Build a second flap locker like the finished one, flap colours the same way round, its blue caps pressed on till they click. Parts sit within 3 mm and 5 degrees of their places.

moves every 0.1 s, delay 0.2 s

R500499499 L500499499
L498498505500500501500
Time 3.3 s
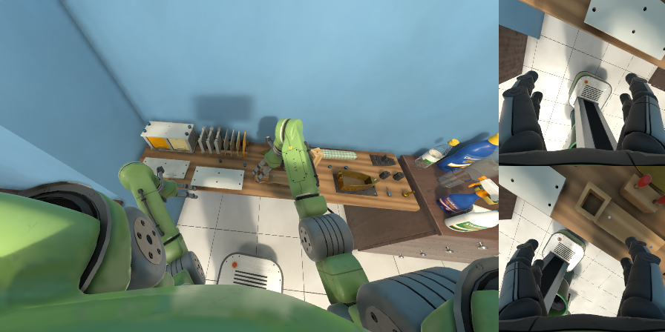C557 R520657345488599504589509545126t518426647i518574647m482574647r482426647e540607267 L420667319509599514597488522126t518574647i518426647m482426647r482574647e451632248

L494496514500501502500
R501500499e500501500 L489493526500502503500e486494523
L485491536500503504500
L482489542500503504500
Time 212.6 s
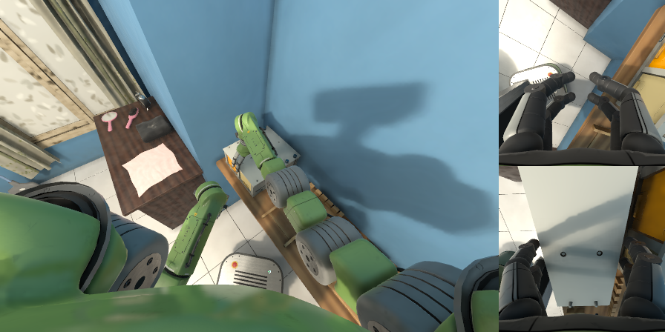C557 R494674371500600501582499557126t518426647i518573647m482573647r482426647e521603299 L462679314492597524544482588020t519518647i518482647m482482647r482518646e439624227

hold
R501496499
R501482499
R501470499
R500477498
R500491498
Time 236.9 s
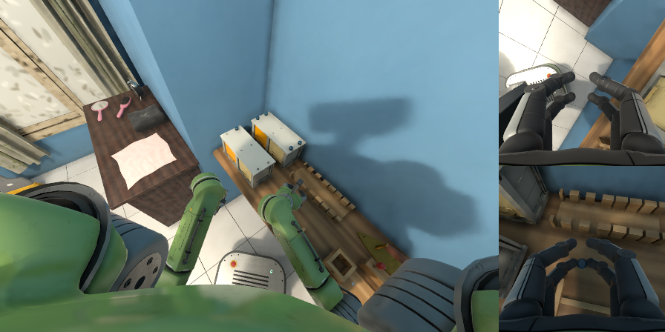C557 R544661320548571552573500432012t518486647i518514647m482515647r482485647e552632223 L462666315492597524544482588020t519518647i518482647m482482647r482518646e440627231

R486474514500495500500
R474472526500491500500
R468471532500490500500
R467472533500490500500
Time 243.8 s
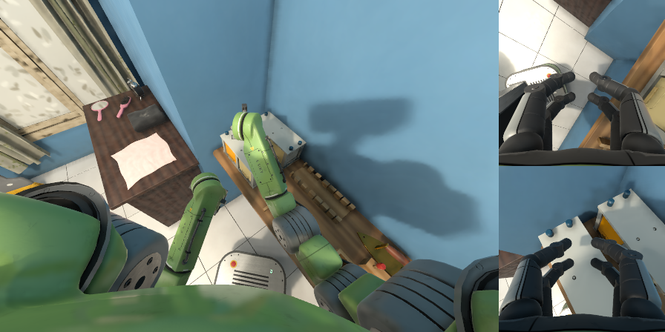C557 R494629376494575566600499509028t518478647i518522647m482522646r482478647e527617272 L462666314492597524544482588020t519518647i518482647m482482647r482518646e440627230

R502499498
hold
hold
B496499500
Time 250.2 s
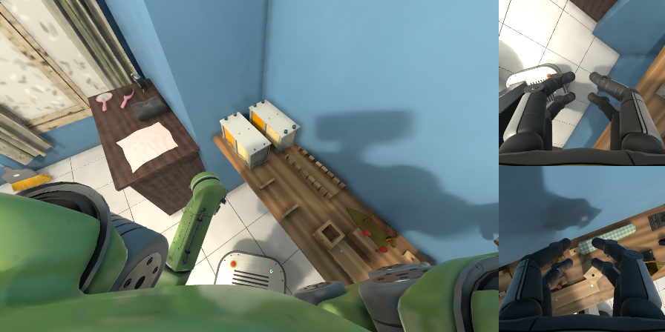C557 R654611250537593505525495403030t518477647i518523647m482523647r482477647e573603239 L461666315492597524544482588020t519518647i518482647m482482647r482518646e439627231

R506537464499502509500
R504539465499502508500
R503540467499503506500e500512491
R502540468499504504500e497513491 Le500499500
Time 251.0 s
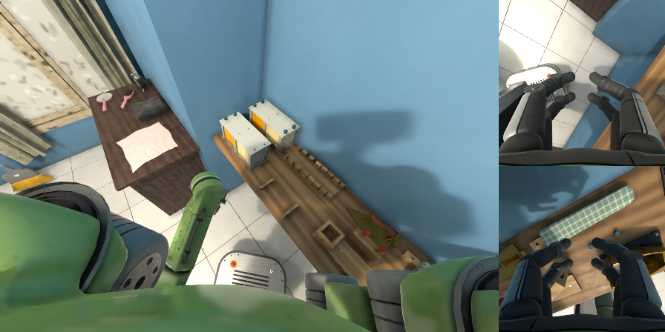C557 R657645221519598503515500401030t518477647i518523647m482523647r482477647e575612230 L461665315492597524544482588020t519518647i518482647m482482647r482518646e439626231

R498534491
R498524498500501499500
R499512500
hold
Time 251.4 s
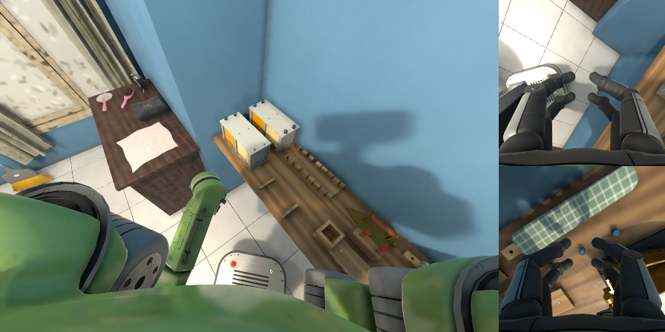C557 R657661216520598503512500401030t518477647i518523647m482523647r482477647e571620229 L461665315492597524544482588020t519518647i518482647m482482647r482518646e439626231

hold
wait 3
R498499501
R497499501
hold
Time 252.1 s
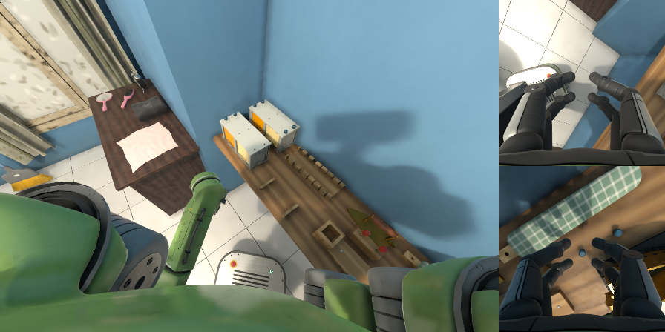C557 R657661216521598503512500401030t518477647i518523647m482523647r482477647e571620229 L461666315492597524544482588020t519518647i518482647m482482647r482518646e439626231

hold
hold
Rt500511499i500509501m500498500r500502500
Rt500519493i500510502
Rt500519491i500510501
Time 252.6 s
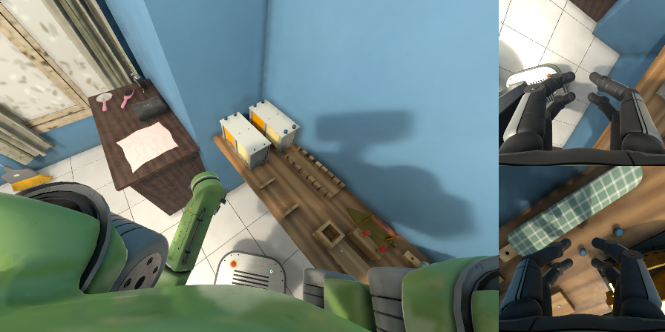C557 R656661216521598503512500401030t518477647i518523647m482523647r482477647e571620229 L461666315492597524544482588020t519518647i518482647m482482647r482518646e439626231

Rt500518490i500509500
Rt500515491i500508500
Rt500513492i500508499
Rt500512493i500508499
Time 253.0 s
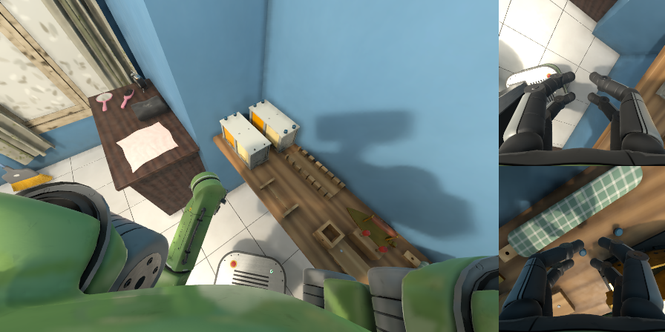C557 R656661216521598503512500401018t518501637i518535648m482521646r482479647e571620229 L461666315492597524544482588020t519518647i518482647m482482647r482518646e439626231

Rt500510494i500508499
Rt500510494i500508499
Rt500506495
Rt500504494
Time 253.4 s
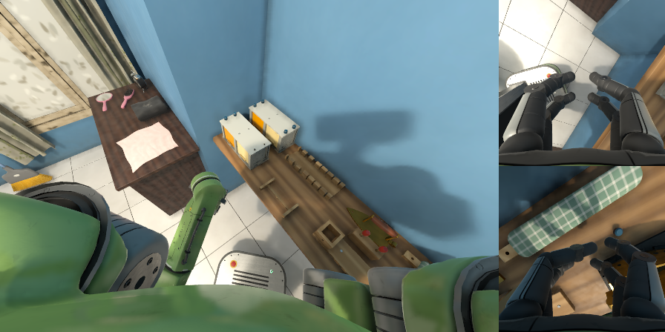C557 R656661216521598503512500401012t518516628i518545647m482521646r482479647e571620229 L461666315492597524544482588020t519518647i518482647m482482647r482518646e439626231

Rt500499499
R499500500t500498500
R498504500t500498500
R498510499
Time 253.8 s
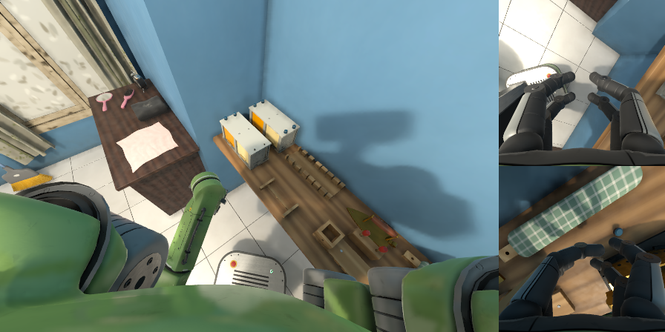C557 R656661216521598503512500401012t518521623i518549647m482521646r482479647e571620229 L461666315492597524544482588020t519518647i518482647m482482647r482518646e439626231

R498516499t500500498
R499520500t500500498
R499522500t500501498
R499522500t500501497
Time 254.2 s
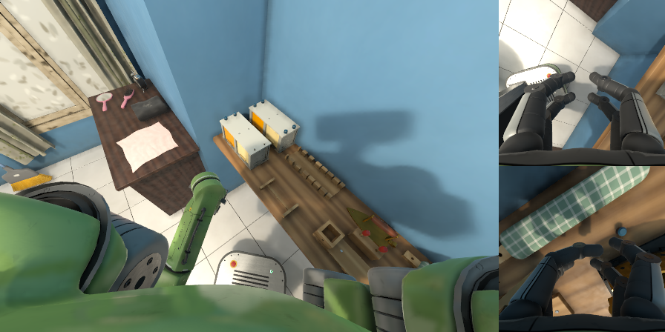C557 R656667216520598503512500401013t518519622i518549647m482521646r482479647e570622230 L461666315492597524544482588020t519518647i518482647m482482647r482518646e439626231

R499517500t500501497
R499512500t500501497
R499506500t500501497
Rt500501497
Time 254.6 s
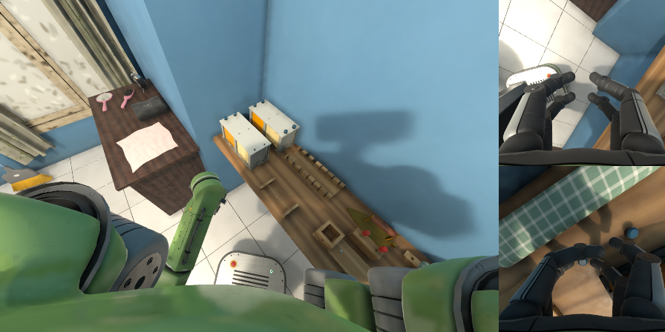C557 R656675216520598503512500401012t518521618i518549647m482521646r482479647e569625230 L461665315492597524544482588020t519518647i518482647m482482647r482518646e439626231

Rt500501497
hold
Rm500495501r500505501
Rt500500499
Rt500499498m500494500r500506500
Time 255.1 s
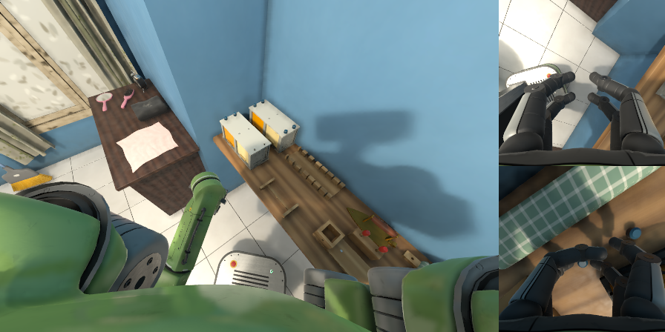C557 R656677216521598503512500401011t518522614i518549647m482521647r482479647e568626230 L461666315492597524544482588020t519518647i518482647m482482647r482518646e439626231

Rm500495499r500505499
Rt500499498r500505499
Rt500500498m500494499r500507498
Rm500492498r500509497
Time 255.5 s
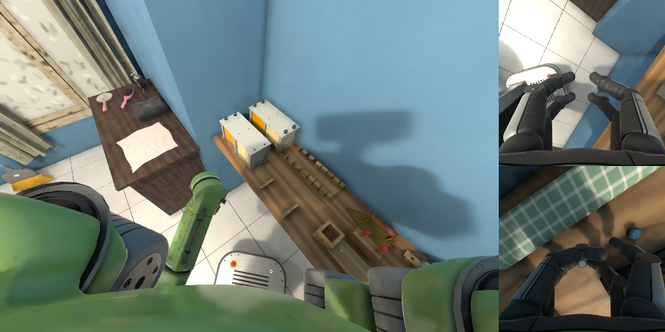C557 R656677216521598503512500401011t518521612i518549647m482516647r482484647e568626230 L461666315492597524544482588020t519518647i518482647m482482647r482518646e439626231

Rr500509497
Rm500490497r500510497
Rm500490496r500510496
hold
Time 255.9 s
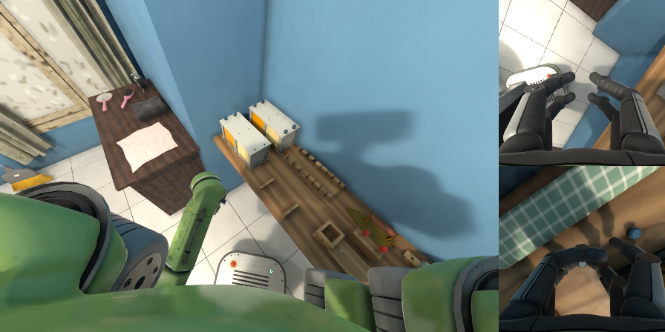C557 R656677216521598503512500401011t518521610i518549647m482515648r482486647e568626230 L461666315492597524544482588020t519518647i518482647m482482647r482518646e439626231

hold
R499490500
R499479500
R499465502500500501500
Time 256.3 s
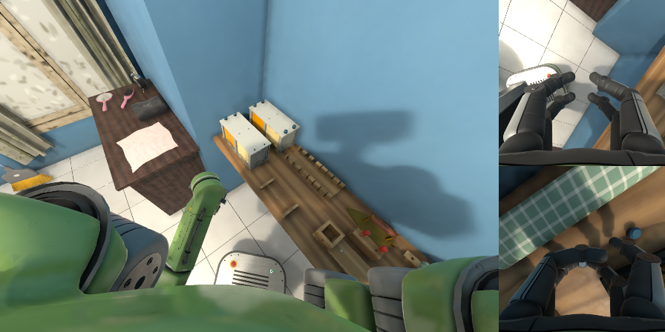C557 R656677216521598503512500401011t518521610i518549647m482515647r482486647e568626230 L461666315492597524544482588020t519518647i518482647m482482647r482518646e439626231

R499456506499500504500
R498451514499501507500
R497450521499502509500
R497451526500502507500
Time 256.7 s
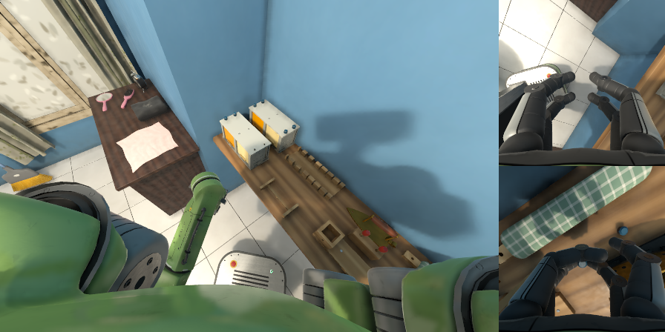C557 R656663217519598502512500401011t518521611i518549647m482515647r482486647e571621230 L461666315492597524544482588020t519518647i518482647m482482647r482518646e439626231

R497453529501502503500
R498454532501503499500
R498456534501504496500
R496458536501504492500
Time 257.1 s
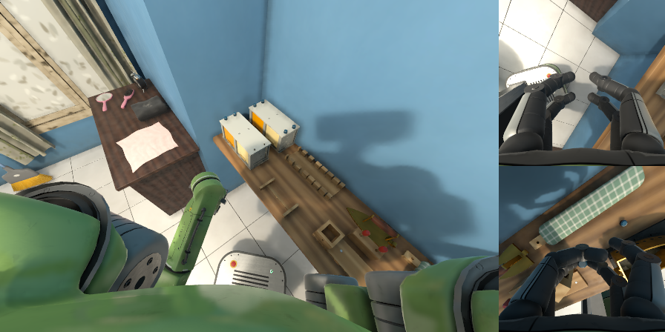C557 R654640229511599501509501400011t518521610i518549647m482515647r482486647e577606233 L461665315492597524544482588020t519518647i518482647m482482647r482518646e439626231

R494461538501505489500
R490466541501505488500
R485471543501504487500
R480477545500503487500
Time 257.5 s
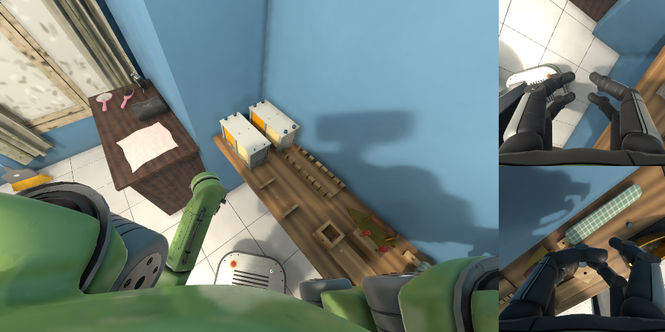C557 R654623245524597501502501400011t518521610i518549647m482515647r482486647e573603238 L461666315492597524544482588020t519518647i518482647m482482647r482518646e439626231

R477483546500502489500
R476487547501500491500
R474491546501498493500
R472495546502496495500
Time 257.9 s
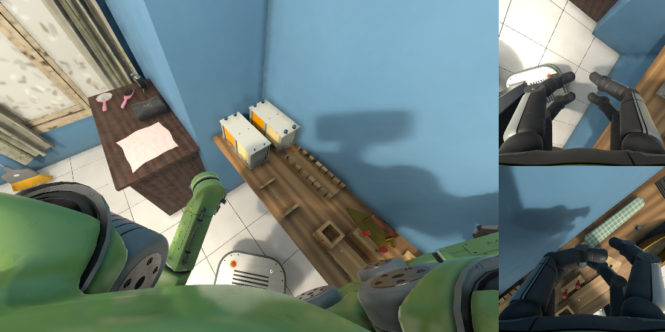C557 R646613265541591499498500400011t518521610i518549647m482515647r482486647e565607244 L461666315492597524544482588020t519518647i518482647m482482647r482518646e439626231

R471497545502495496500
R470498544503494498500
R469500543504493500500
R468502542505492502500
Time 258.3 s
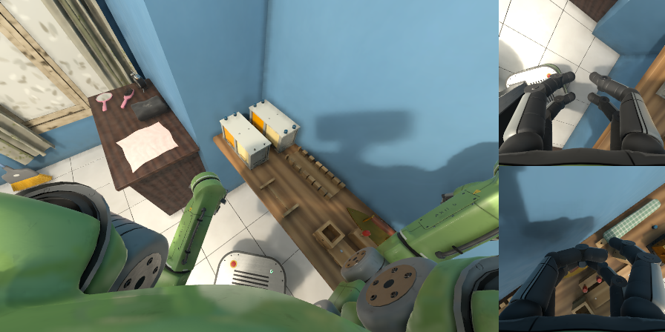C557 R636611283548588503502502400011t518521611i518549647m482515647r482486647e561609247 L461666315492597524544482588020t519518647i518482647m482482647r482518646e439626231

R468503542505492503500
R468503542504493503500
R468503542504494503500
R467503542503494503500
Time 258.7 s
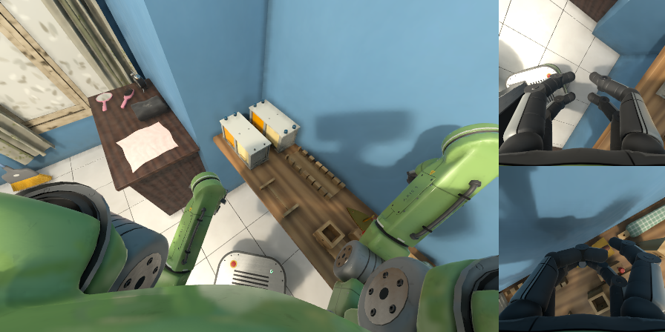C557 R623612302547588513513508401011t518521610i518549647m482515647r482486647e558610251 L461666315492597524544482588020t519518647i518482647m482482647r482518646e439626231

R467504541503495503500
R466505541503495502500
R467507541502495501500
R467508542502496500500
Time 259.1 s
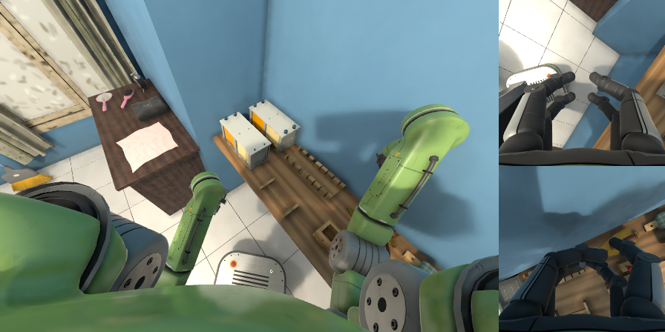C557 R608613321542589520521512403011t518521610i518549647m482515647r482486647e557609257 L461666315492597524544482588020t519518647i518482647m482482647r482518646e439626230

R467508542502497500500
R468507542502497500500
R468504542501497500500
R467500541499498501500
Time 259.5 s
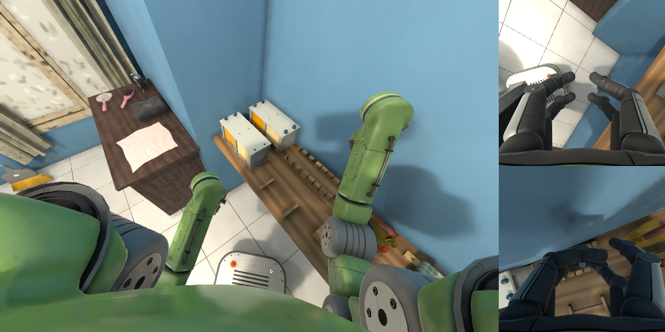C557 R594617340540588524526514405011t518521610i518549647m482515647r482486647e554610267 L461666315492597524544482588020t519518647i518482647m482482647r482518646e439626230

R465496539497499503500
R462492537495499504500
R460489535493499505500
R459489531492499506500e487456533 Le500501500
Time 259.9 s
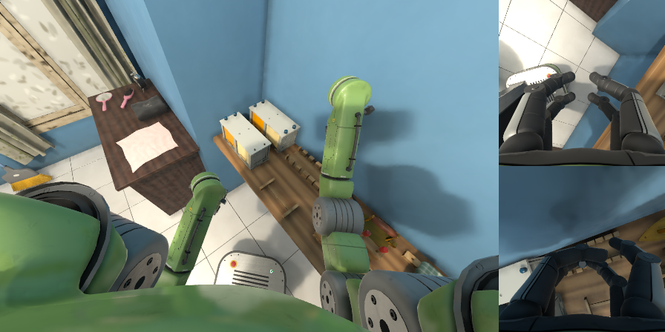C557 R578617361538590522528511405011t518521610i518549647m482515647r482486647e548602285 L461666314492597524544482588020t519518647i518482647m482482647r482518646e439626230

R456491527491499507500
R454500521492499507500e485463525 Le501501501
R453510516493499506500e483476520 Le501503501
R453518510496499504500e482494514
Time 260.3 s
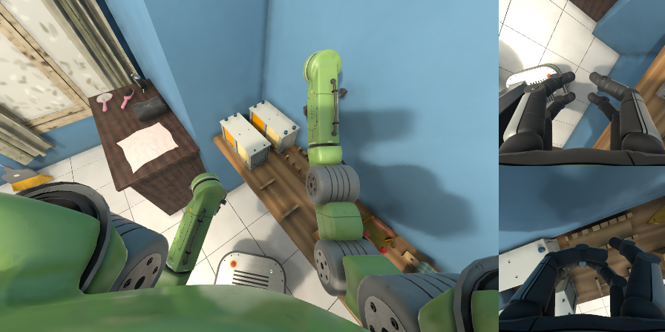C557 R559616374529595510529501404011t518521610i518549647m482515647r482486647e542586298 L462667314492597524544482588020t519518647i518482647m482482647r482518646e439628230

R454524505499498503500 Le500500500
R455526501500497503500
R454526498501497504500
R454525496502497504500
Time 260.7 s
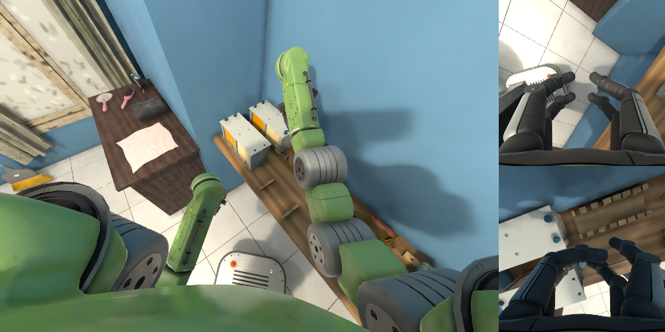C557 R538624378524597505531497405011t518521610i518549647m482515647r482486647e534586302 L462667314492597524544482588020t519518647i518482647m482482647r482518646e440628230

R458523495501498503500
R474523496
R491520498501499501500
R500513499
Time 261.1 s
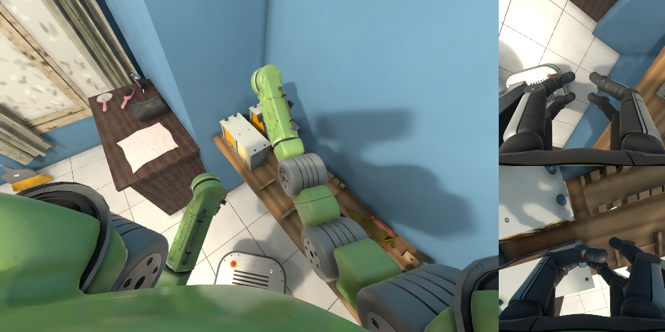C557 R519635378520598506534499406011t518521611i518549647m482515647r482486647e526593301 L462667314492597524544482588020t519518647i518482647m482482647r482518646e440628230

hold
hold
hold
hold
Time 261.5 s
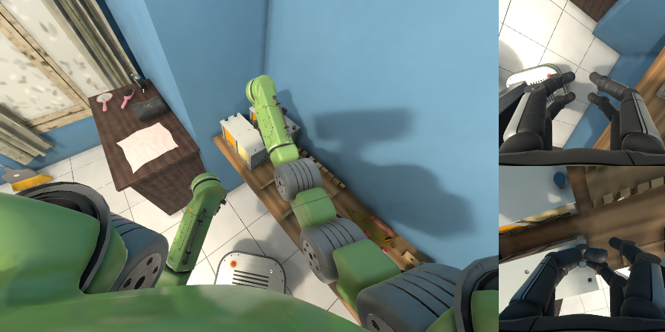C557 R518640377520598507535500406011t518521610i518549647m482515647r482486647e526596300 L462667314492597524544482588020t519518647i518482647m482482647r482518646e440628230

hold
R502499498
hold
hold
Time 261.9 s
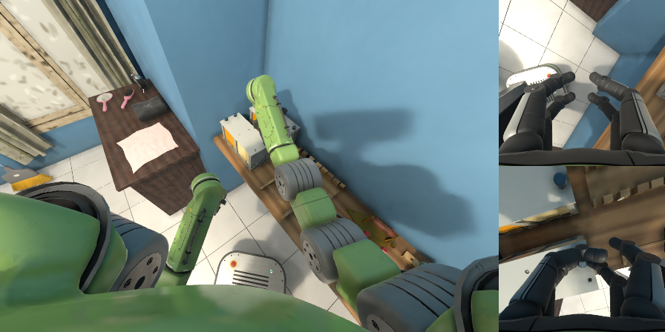C557 R518640378520598507535500406011t518521610i518549647m482515647r482486647e527596301 L462667314492597524544482588020t519518647i518482647m482482647r482518646e440628230

R501499498
hold
hold
R500504499
R500509498
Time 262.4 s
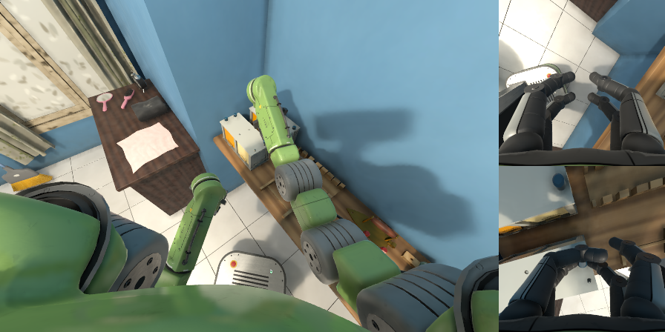C557 R519640377520598507535500406011t518521610i518549647m482515647r482486647e527596300 L462667314492597524544482588020t519518647i518482647m482482647r482518646e440628230

R500510498
R500508498
R500504499
R501501499
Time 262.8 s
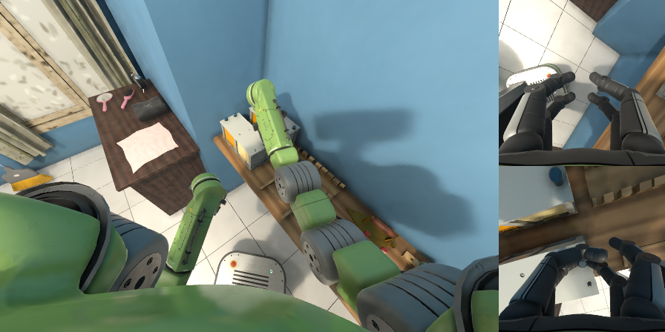C557 R518644377520598507535500406011t518521611i518549647m482515647r482486647e527598300 L462667314492597524544482588020t519518647i518482647m482482647r482518646e440628230

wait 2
Rm500498500r500501500
Rm500499500
Rm500501500r500499500
Rt500499500i500502500
Rt500498501i500503500m500502500r500499500
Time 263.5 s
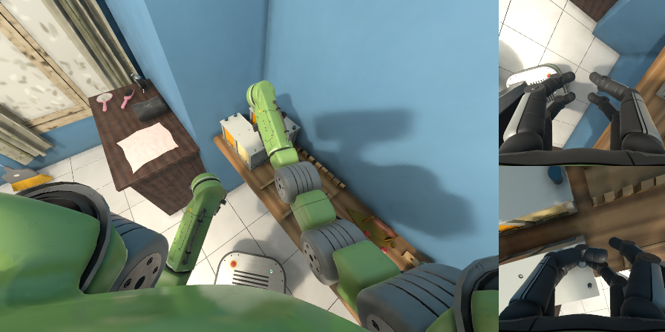C557 R518644377519598507535500406011t518521610i518549647m482516647r482484647e527598300 L462667314492597524544482588020t519518647i518482647m482482647r482518646e440628230

Rt500497501i500504500m500502500r500498500
Rt500489514i500506500m500506500r500493500
Rt500480525i500504500m500505499r500492499
Rt500473526i500501500r500493499
Rt500472520i500497500r500498500
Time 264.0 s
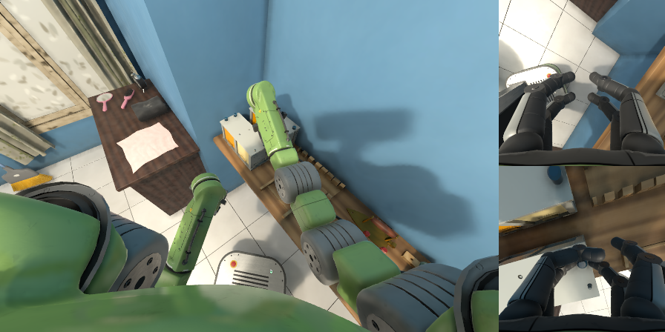C557 R518644377520598507535500406024t518514619i518554647m482520647r482480647e527599300 L462667314492597524544482588020t519518647i518482647m482482647r482518646e440628230

Rt500481511i500496500r500501500
Rt500488506i500495500
R500497499t500494502i500495500
R500490499t500496501i500495500
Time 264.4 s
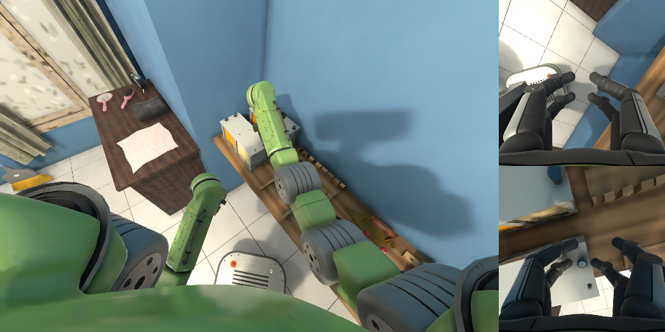C557 R518644377520598507535500406052t518484645i518552647m482522646r482477647e527599300 L462667314492597524544482588020t519518647i518482647m482482647r482518646e440628230

R503480499i500495500
R513470498i500495500
R525466498499501499500t500499500i500495500
R537468498i500496500
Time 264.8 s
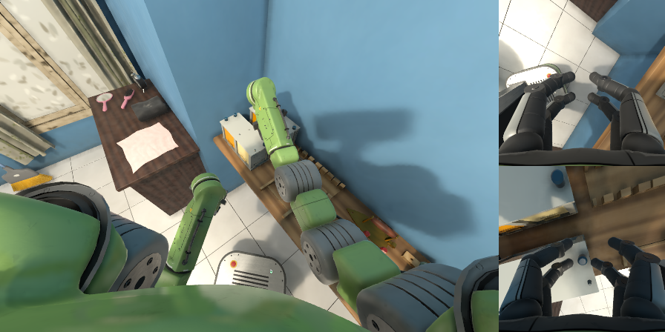C557 R519638377520598507535500406051t518479646i518546647m482522646r482478646e528595300 L462667314492597524544482588020t519518647i518482647m482482647r482518646e440628230

R545471497499501499500i500496500
R549474495500501498500i500495500
R549474493501501498500i500495500
R548475489502501497500i500495500
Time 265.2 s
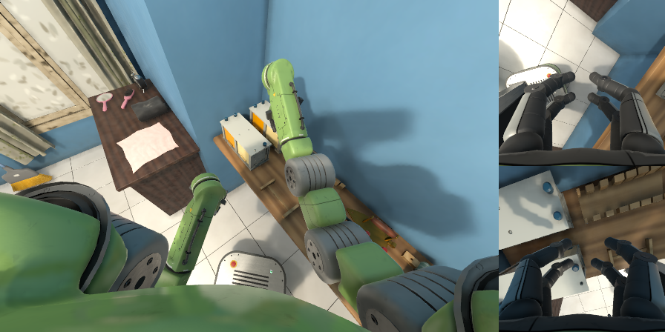C557 R536625376521598506533499406047t518478646i518541647m482522646r482478646e536587299 L462667314492597524544482588020t519518647i518482647m482482647r482518646e440628230

R548477486503501496500i500495500
R547481481504500496500i500495500e518495479 Le500501501
R546486476505500495500i500495500
R546491471505500494500i500495500
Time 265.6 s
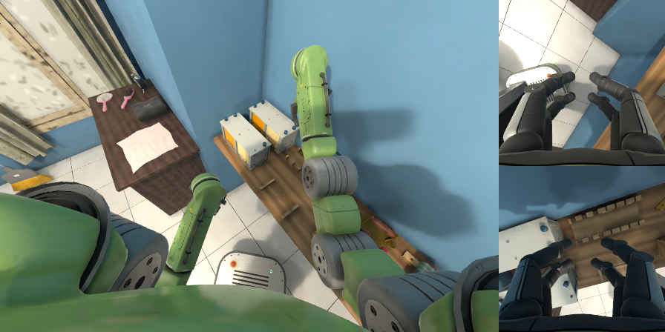C557 R554616372524597509532501405042t518478646i518536647m482522646r482478646e542585295 L461667314492597524544482588020t519518647i518482647m482482647r482518646e440628230

R545495468505500494500i500495500
R542498465505500495500i500495500e512526472 Le500499501
R540500463504501495500i500495500e512531475 Le500498500
R538501460503501495500i500495500
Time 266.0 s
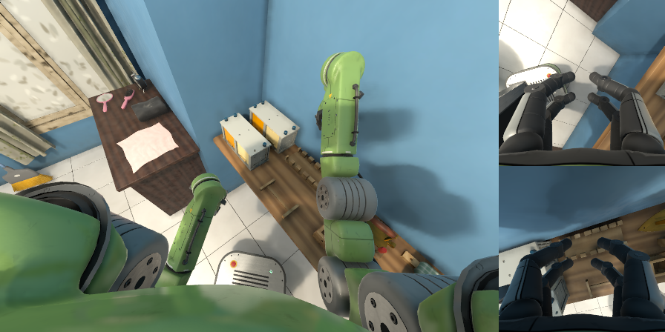C557 R574612361531593517533506406036t518478646i518530647m482522646r482478646e549590282 L461667314492597524544482588020t519518647i518482647m482482647r482518646e440629230

R535500458502501496500i500495500
R534500456501501497500i500496500
R533501455501501497500
R533501456500501496500
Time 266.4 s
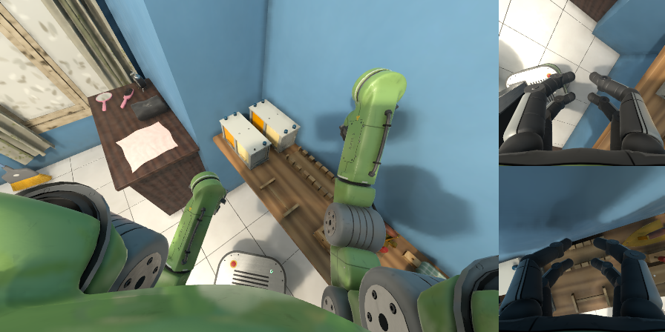C557 R592610342538590523533510406030t518478646i518524647m482522646r482478646e554600265 L461665314492597524544482588020t519518647i518482647m482482647r482518646e439626230

R534501457499502496500
R533499457498502497500
R532498456497503498500
R531497455497504498500
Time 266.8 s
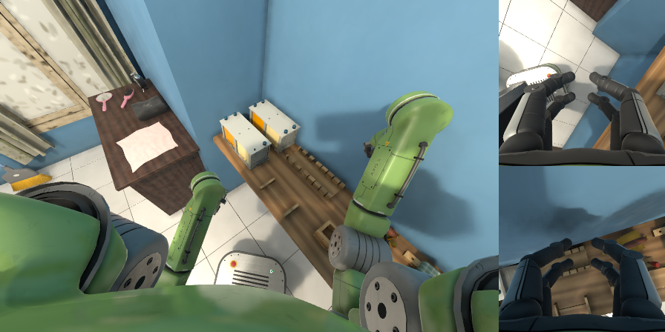C557 R607610323542588523532509406028t518478646i518522647m482522646r482478646e556606255 L461665315492597524544482588020t519518647i518482647m482482647r482518646e440626231

R531496455497505497500
R531495455497506497500
R531495455496507497500
R531494456496507498500
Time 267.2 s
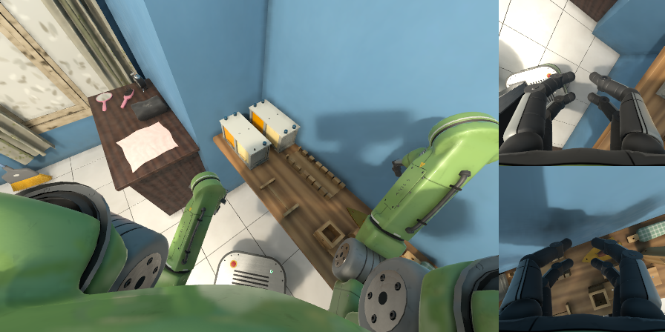C557 R619609306546587518528505404028t518478646i518522647m482522646r482478646e557608250 L461665315492597524544482588020t519518647i518482647m482482647r482518646e439626231

R531495456496507498500
R531495456497506499500
R531495455497506500500
R531496455498505500500
